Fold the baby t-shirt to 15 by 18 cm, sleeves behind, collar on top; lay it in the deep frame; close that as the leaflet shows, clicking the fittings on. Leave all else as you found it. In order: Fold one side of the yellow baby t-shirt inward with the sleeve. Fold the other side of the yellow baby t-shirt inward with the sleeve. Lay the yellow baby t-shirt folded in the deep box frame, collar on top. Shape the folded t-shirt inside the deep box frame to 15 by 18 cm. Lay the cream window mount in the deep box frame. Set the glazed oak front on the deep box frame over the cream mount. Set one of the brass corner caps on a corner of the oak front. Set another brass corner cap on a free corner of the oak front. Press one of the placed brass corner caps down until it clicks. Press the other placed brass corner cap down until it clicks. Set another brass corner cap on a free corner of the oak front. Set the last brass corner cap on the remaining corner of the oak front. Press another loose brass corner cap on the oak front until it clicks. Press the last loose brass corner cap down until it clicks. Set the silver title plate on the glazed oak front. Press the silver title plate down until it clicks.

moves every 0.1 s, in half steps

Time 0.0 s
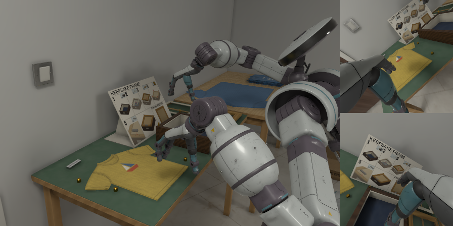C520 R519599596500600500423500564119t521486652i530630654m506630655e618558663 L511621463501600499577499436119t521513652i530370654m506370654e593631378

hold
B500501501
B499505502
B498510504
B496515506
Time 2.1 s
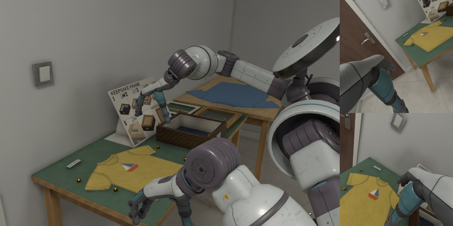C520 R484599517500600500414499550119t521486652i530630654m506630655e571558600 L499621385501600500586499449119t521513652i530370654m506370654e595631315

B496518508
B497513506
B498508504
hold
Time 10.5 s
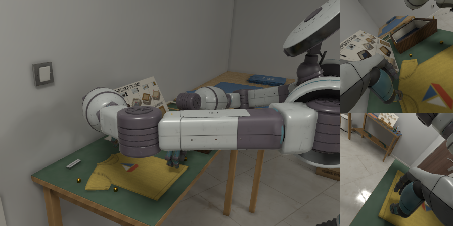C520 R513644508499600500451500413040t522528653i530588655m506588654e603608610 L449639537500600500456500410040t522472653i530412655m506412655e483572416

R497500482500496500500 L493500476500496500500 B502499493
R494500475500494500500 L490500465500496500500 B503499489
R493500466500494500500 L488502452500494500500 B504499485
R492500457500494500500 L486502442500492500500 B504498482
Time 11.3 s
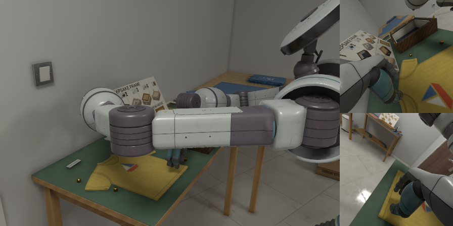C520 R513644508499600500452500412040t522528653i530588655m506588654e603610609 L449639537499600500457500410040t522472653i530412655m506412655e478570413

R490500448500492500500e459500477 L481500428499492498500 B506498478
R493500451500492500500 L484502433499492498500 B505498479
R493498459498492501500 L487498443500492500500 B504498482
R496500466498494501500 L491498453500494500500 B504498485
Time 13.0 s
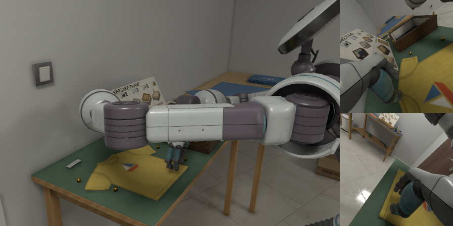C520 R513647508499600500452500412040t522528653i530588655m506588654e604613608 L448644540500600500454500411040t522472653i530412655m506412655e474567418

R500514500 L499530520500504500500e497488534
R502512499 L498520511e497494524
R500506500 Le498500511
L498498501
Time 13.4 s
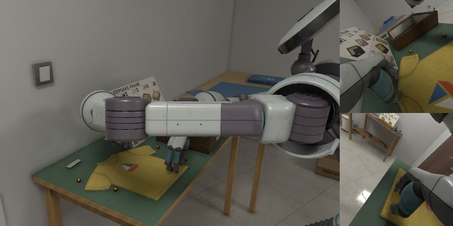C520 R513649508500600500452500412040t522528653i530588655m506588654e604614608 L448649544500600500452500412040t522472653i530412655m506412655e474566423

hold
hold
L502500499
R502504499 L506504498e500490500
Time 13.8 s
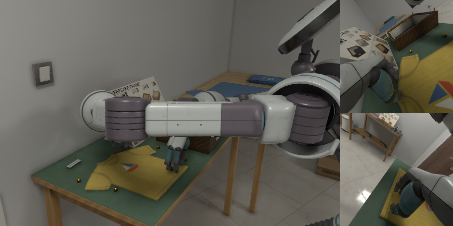C520 R513649508500600500452500412040t522528653i530588655m506588654e604614608 L448649543500600500452500412040t522472653i530412655m506412655e473566423

R500506497 L509504496e500486497
R500506497 L512504496500502500500e500484500
R499506498502500499500 L512506496e500490497
R499506498 L509508499e500498497
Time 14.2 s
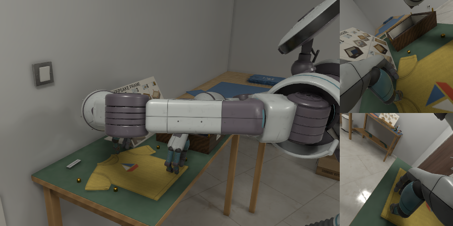C520 R513651507500600500452500412040t522528653i530588655m506588654e604614607 L450651543500600500451500413040t522472653i530412655m506412655e474563422

R499506498 L504506499502500499500e500498497
R500508500 L503508498e500502497
R500508500 L502508499
R500510500 L500508500
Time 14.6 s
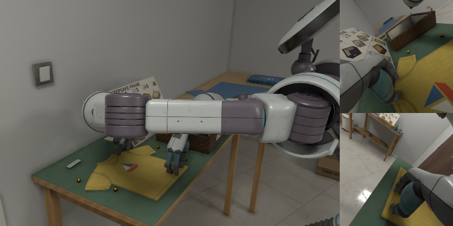C520 R513652507501600500452501412040t522528653i530588655m506588654e604614607 L451652542500600500451501413040t522472653i530412655m506412655e474563422

R500510500 L500512500
R500500500 L500500500
hold
Ri500501500
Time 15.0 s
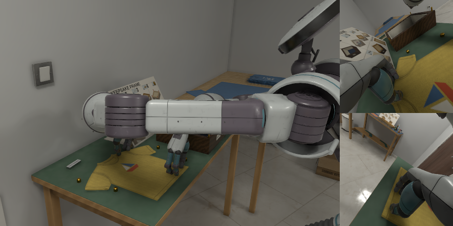C520 R513652507500600500452500412040t522527653i530588654m506588654e604615607 L451652543500600500451501413040t522472653i530412655m506412655e474563422

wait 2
Rt500500501
hold
R500502500 L500502500
R500504500 L500506500
L500508500
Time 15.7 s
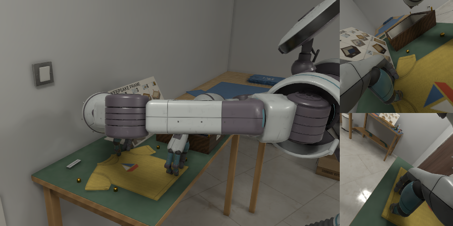C520 R513652507500600500452501412040t521528654i530588654m506588654e604615607 L451653543500600500451501413040t522472653i530412655m506412655e474564422

R500506500 L500508500
Rm500501501 L499508498
L499508498
Ri501501501 L498508501
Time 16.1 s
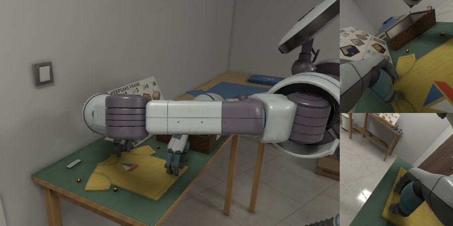C520 R513652507500600501452501412040t521528654i530588654m506588655e604615607 L451654542500600500451501413040t521472653i530412655m506412655e474564422

hold
hold
R498508501i500501500 L499508498
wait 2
Rt500500499
Rm499501500
Rt500504500i500497500m500497500 Lt500498500i500502500m500503500
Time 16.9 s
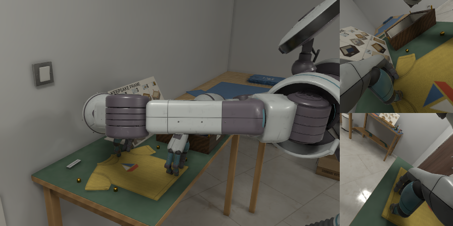C520 R513652507500600500452500412040t521528653i530588655m506588655e604615607 L451654542500600500451500413040t522472653i530412655m506412655e474564423

Ri500495500m500495500 Lt500495500i500505500m500505500
Ri500495500 Lm500505500
Rt500505500i500494500m500495500 Li500505500m500505500
R500506503t500505500i500494500m500495500 Lt500495500i500505500m500505500
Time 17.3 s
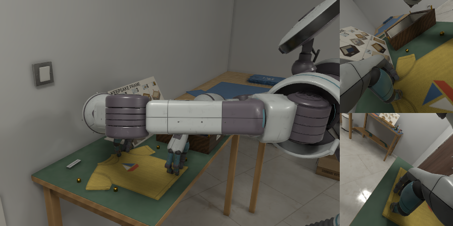C520 R513652507500600500452500412031t521531654i530583655m506583655e604615607 L451654542500600500451500413032t521469653i530417655m506418655e474564422

Rt500505500m500495500 Li500505500m500505500
Rt500505500i500494500m500495500 Lt500495500i500505500m500505500
Rt500505500i500494500m500495500 Lt500495500i500505500m500505500
R500508500t500506500i500494500m500495500 Lt500495500i500505500m500505500
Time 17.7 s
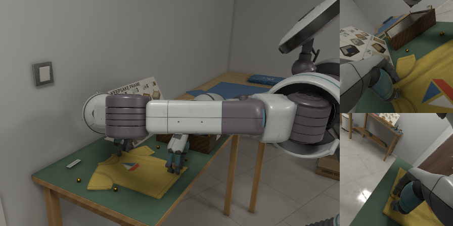C520 R513652507500600500452500412019t521537654i530576655m506577655e604615607 L451654542500600500451500413022t521466654i530423655m506424655e474564422

Rt500506500i500494500m500495500 Lt500494500i500506500m500505500
Rt500506500i500494500m500495500 Lt500494500i500506500m500505500
R498506501t500507500i500494500m500495500 Lt500494500i500506500m500505500
Rt501507500i500493500m500494500 Lt500493500i500506500m500505500
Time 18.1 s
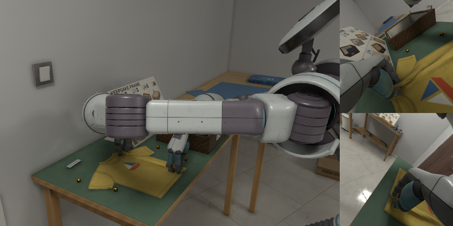C520 R513652507500600500452501412009t521542654i530570655m506571655e604615607 L451654542500600500451500413012t521461654i530429655m506429655e474564422

R498508501t501507500i500493500m500494500 L500506500t500493500i500506500m500505500
Rt500507499i500493499m500494499 Lt500492500i500507500m500505500
Rt500507499i500494498m500494499 L500508503t500492499i500507499m500506500
Rt500503499m500494500 Lt500492499m500506500
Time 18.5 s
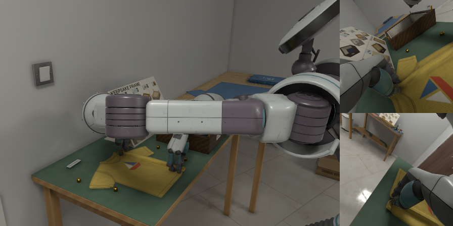C520 R513652507500600501452501412000t521546654i530565655m506565655e604615607 L451654542500600500451500413001t521456655i530435655m506435655e474564422

R500506503t501506498i499495498m500499499 Lt501484495i500510496m500505497
Rt503524492i499483494m501494497 Lt503467487i499521491m501509494
R498508501t505539482i498473488m501490493 Lt506453477i498532484m501514491
Rt507547476i497467483m501486492 Lt506452475i498534483m501515492
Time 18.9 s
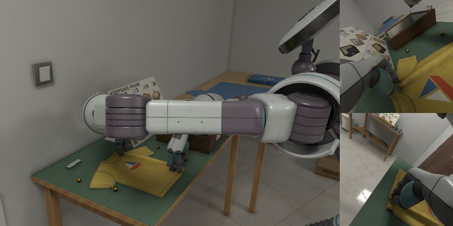C520 R513652507500600501452501412000t521548654i531563655m506562653e604615607 L451654543500600500451500413000t521454654i529435655m505440653e474564423

hold
Lm502511494
Rm503490494
Rt507546476 L499508498500500500500
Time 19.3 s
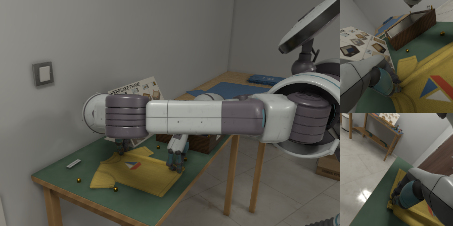C520 R513652507500600501452501412000t521548654i531563655m506561653e604615607 L451654543500600500451500413000t522454654i530436655m507439653e474564423

hold
Rm500488493
hold
hold
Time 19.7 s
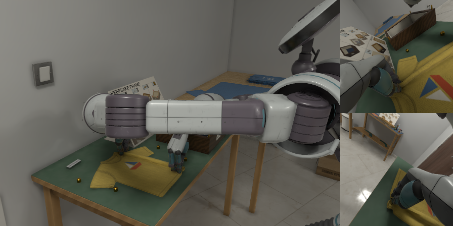C520 R513652507500600501452501412000t523548654i531563655m510562653e604615607 L451654543500600500451500413000t522454654i530436655m507440653e474564423

Rm497488493
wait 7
L499510498
hold
L499508498
hold
hold
hold
hold
R500496497 L498496497
R499484496 L497484495
R498474494 L495474493
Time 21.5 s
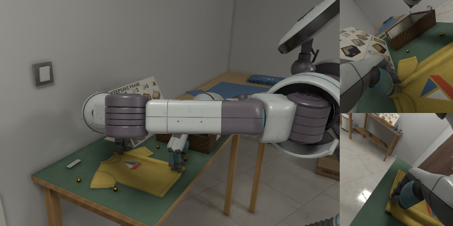C520 R512650506500600500452501412000t523548654i531563655m510562653e603614607 L451652542500600500451500413000t522454654i530436655m507440653e474563422

R498470494 L497470495
R500470493 L497468495
R499472491 L495470493
R496472491 L494472492
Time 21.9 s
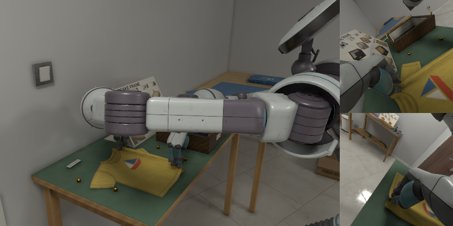C520 R512644505500600500452500413000t523548654i531563655m510562653e601612607 L450646541500600500452500413000t522454654i530436655m507440653e474561420

R495472489 L496474491
R495472489 L495472489
R495472489 L494472487
R492474489 L491474487
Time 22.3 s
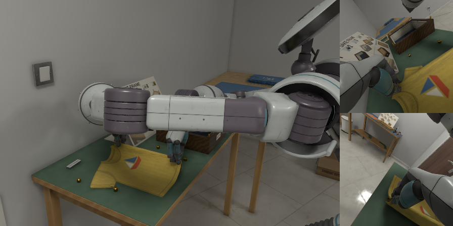C520 R511639503500600500452500412000t523548654i531563655m510562653e598609606 L449640538500600500451500413000t522454654i530436655m507440653e474558417

R491474487 L491474487
R492474486 L491474487
R491474484 L492474486
R491476484 L493476483
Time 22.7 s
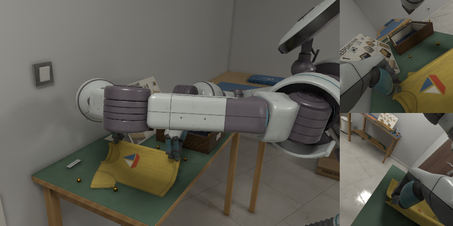C520 R509633500500600500452500412000t523548654i531563655m510562653e594607604 L447635536500600500451500413000t522454654i530436655m507440653e475556415

R491478484e481482494 L491476484
R491476484 L490478483
R490476483 L491478484
R492478481 L490478483
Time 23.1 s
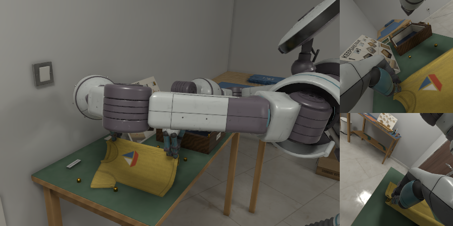C520 R507629496501600500452501412000t523548654i531563655m510562653e590603603 L445630532500600500451500413000t522454654i530436655m507440653e475554412

R492478481 L490476483
R489478481 L489478481
R489480481 L488480479
R488480479 L488480479
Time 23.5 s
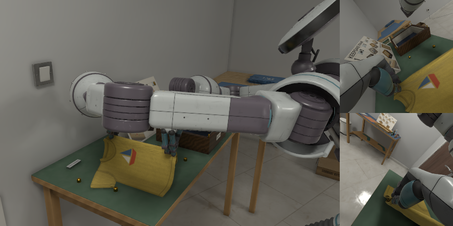C520 R505624493500600500452500412000t523548654i531563655m510562653e585601600 L443626528500600500452500413000t522454654i530436655m507440653e476553409

R488482479 L488480479
R489482478 L488482479
R489484478 L488484479
R488484476 L489486478
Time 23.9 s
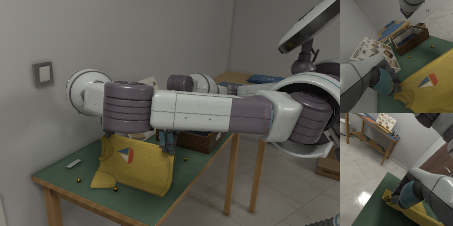C520 R503621488500600500452500412000t523548654i531563655m510562653e581599597 L440622524500600500452500413000t522454654i530436655m507440653e477552406

R487486478 L488486476
R487488478 L487488475
R487488475 L486488476
R487490475 L486488476
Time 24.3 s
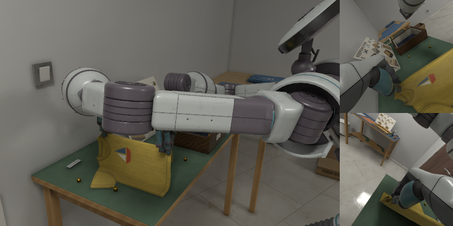C520 R500618483501600500452501413000t523548654i531563655m510562653e576597593 L438620519500600500452500413000t522454654i530436655m507440653e477551403

R487490475 L486490476
R491494484 L491494484
hold
hold
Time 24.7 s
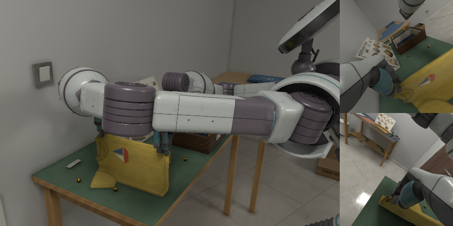C520 R498617480501600500452501413000t523548654i531563655m510562653e573596590 L436619516500600501452501413000t522454654i530436655m507440653e478551401

hold
hold
hold
hold
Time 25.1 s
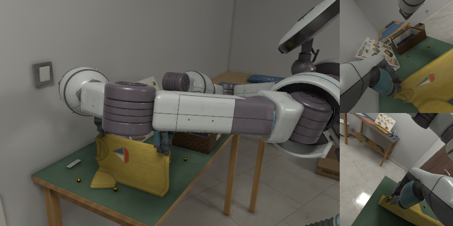C520 R499617481500600500452500413000t523548654i531563655m510562653e574596591 L436619516500600500451500413000t522454654i530436655m507440653e478551401

hold
hold
hold
hold
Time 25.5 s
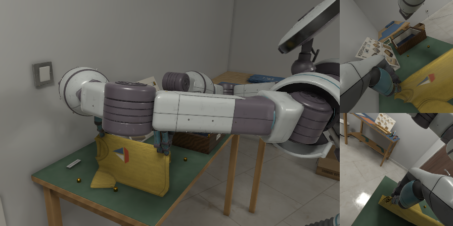C520 R499617481500600500452500413000t523548654i531563655m510562653e574596591 L436619516500600500451500413000t522454654i530436655m507440653e478551401

hold
hold
hold
hold
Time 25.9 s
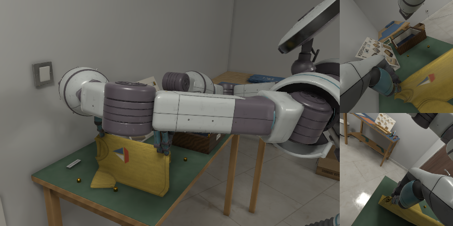C520 R499617481500600500452500413000t523548654i531563655m510562653e574596591 L436619516500600500451500413000t522454654i530436655m507440653e478551401

R502508503 L503508505
R504516509 L504514509
R506520513e514506512 L506520513
R508518514 L506518515
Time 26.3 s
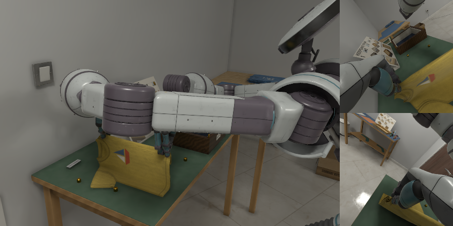C520 R499620482500600500452500412000t523548654i531563655m510562653e575597592 L437622518500600500451500413000t522454654i530436655m507440653e477552402

R508518514 L508518514
R506518513 L506518513
R506518513 L506518513
R506518513 L506518513
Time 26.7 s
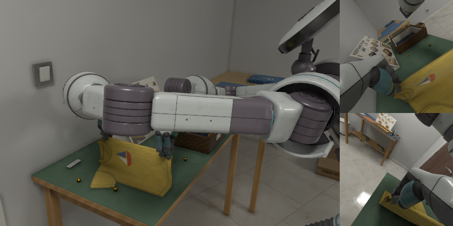C520 R501624485500600500452500413000t523548654i531563655m510562653e578599594 L439625521500600500452500413000t522454654i530436655m507440653e477553404

R508518514 L508518514
R509516513 L508518514
R509516513 L509516516
R508518514 L509516516
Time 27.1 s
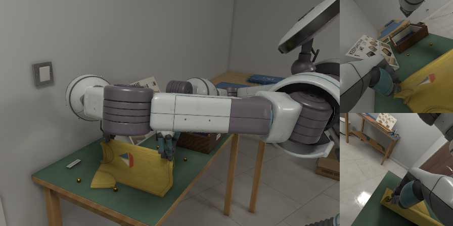C520 R503627488500600500452500412000t523548654i531563655m510562653e581602596 L440629524500600500451500413000t522454654i530436655m507440653e476554406

R509518516 L509516516
R509516516 L508516514
R509514516 L508516514
R509516516 L509516516
